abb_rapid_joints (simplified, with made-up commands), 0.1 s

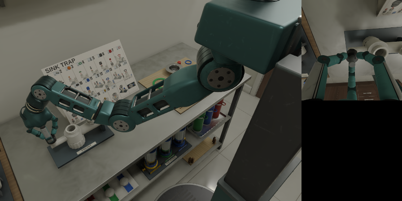R joints -43 45 74 9 -80 168, 489 410 135, -1 0 -100, -55 -83 1, 28, tips 0 -22 152, 20 12 154, -19 11 153. Torso joints 654. Base. Camera -164 406 783, 58 -45 -68, -62 -78 -2
MoveAbsJ [-43.4,44.8,73.9,8.6,-80.0,168.4], v10, fine, tool0;
g_MoveTo 27.9;
Set_thumb [0.0,-21.9,152.4];
Set_index [20.0,11.5,153.5];
Set_middle [-18.9,10.9,152.8];
Set_torso [654.2];
Set_base [0.0,0.0,0.0];

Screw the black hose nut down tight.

MoveAbsJ [-41.1,46.7,70.5,22.0,-83.8,148.9], v600, fine, tool0;
g_MoveTo 25.2;
Set_thumb [0.0,-21.0,151.7];
Set_index [17.0,9.5,152.5];
Set_middle [-18.9,10.4,152.3];
